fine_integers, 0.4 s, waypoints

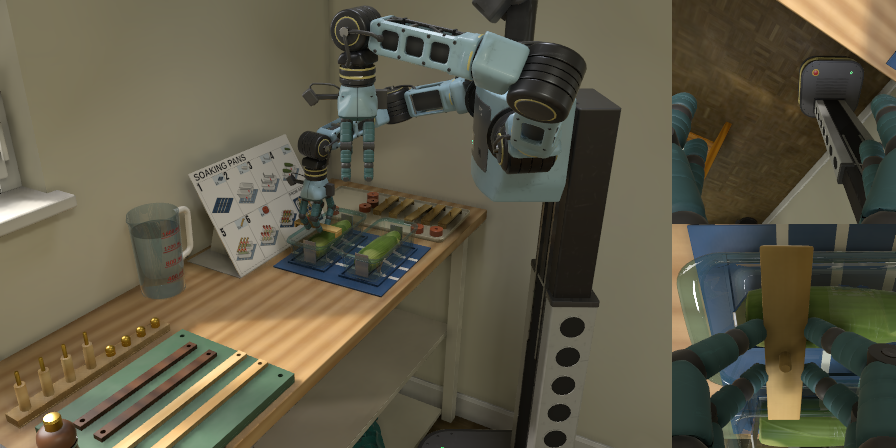R 503 -181 111, 0 0 -100, -47 -88 0, 21, tips 18 -18 130, 19 20 131, -19 19 131, -19 -18 130. L 385 340 465, 0 0 -100, 0 -100 0, 112, tips 19 66 131, 19 -66 131, -19 -66 131, -19 66 131. Base. Camera 367 1406 824, 5 -91 -41, -100 -5 -2
50300,-18125,11051,30470,-7599,-18,2125,1815,-1763,13002,1857,1982,13057,-1857,1909,13068,-1857,-1841,13028,38466,34027,46507,31403,13,-29,11170,1858,6608,13105,1857,-6615,13101,-1857,-6615,13101,-1857,6610,13103,0,0,0

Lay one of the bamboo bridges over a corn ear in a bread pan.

50486,-18078,8825,30556,-7211,-34,643,1810,355,12087,1957,-1494,11077,-1757,-1680,10973,-1757,1466,11226,38456,34018,46513,31411,13,-23,11170,1858,6608,13105,1857,-6615,13101,-1857,-6615,13101,-1857,6610,13103,14,20,0
